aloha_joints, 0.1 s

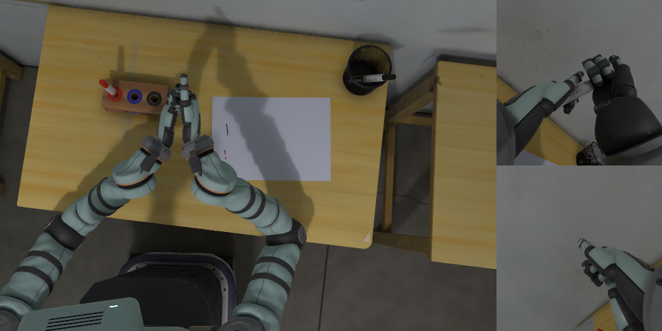R joints 53 27 -12 124 33 -65 145, 590 -62 357, 43 88 19, 90 -41 -11, 0, tips 50 82 66, 19 39 48, 4 38 45. L joints 58 1 -29 103 9 -55 138, 581 -146 284, 30 -95 10, -95 -29 9, 0, tips 57 -78 68, 19 -44 69, 5 -44 72. Torso joints 147. Base. Camera 362 -246 1398, 9 1 -100, 3 -100 0
[1.004, 0.018, -0.512, 1.793, 0.160, -0.958, 2.413, 0.00, 0.057, -0.078, 0.068, 0.019, -0.044, 0.069, 0.005, -0.044, 0.072, 0.929, 0.468, -0.215, 2.163, 0.575, -1.134, 2.523, 0.00, 0.050, 0.082, 0.066, 0.019, 0.039, 0.048, 0.004, 0.038, 0.045, 0.147, 0.000, 0.000, 0.000]

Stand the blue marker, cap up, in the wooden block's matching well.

[1.004, 0.019, -0.512, 1.789, 0.162, -0.958, 2.412, 0.00, 0.052, -0.083, 0.065, 0.021, -0.086, 0.088, 0.003, -0.082, 0.094, 0.929, 0.467, -0.215, 2.166, 0.574, -1.142, 2.526, 0.00, 0.054, 0.081, 0.067, 0.019, 0.043, 0.046, 0.004, 0.043, 0.043, 0.147, 0.000, 0.000, 0.000]
